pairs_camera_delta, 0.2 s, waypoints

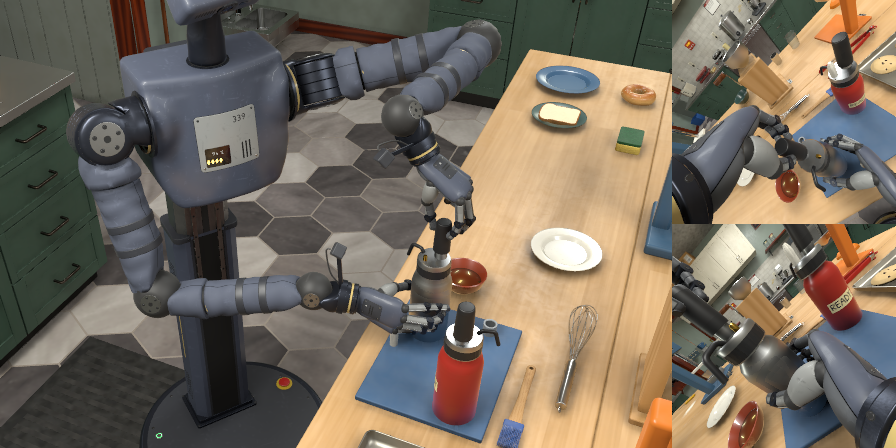R 177 141 1508, 85 -14 51, 51 51 -70, 72, tips 15 6 125, 21 96 127, 4 91 125, -13 91 122, -28 92 108. L 197 7 1416, 0 79 61, -86 -31 41, 22, tips 15 -27 124, 24 -64 125, 6 -64 125, -10 -43 56, -22 -42 51. Base. Camera 1106, 1 -81 -59

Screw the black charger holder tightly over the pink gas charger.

R: position x=+1 y=+0 z=+0 rotation rx=-0.1 ry=+0.0 rz=-0.1 grip=-15 thumb thumb_x=+2 thumb_y=+36 thumb_z=-6 index index_x=+0 index_y=-9 index_z=+1 middle middle_x=+1 middle_y=-14 middle_z=-2 ring ring_x=+0 ring_y=-4 ring_z=+0 little little_x=+0 little_y=+0 little_z=+0 | L: position x=+0 y=+2 z=+1 rotation rx=+0.1 ry=+12.3 rz=+9.3 grip=-15 thumb thumb_x=+1 thumb_y=-19 thumb_z=-5 index index_x=-2 index_y=+8 index_z=-2 middle middle_x=+0 middle_y=+11 middle_z=-4 ring ring_x=+0 ring_y=+0 ring_z=+0 little little_x=+0 little_y=+0 little_z=+0 | base forward=+0 left=+0 turn_left=+0.0
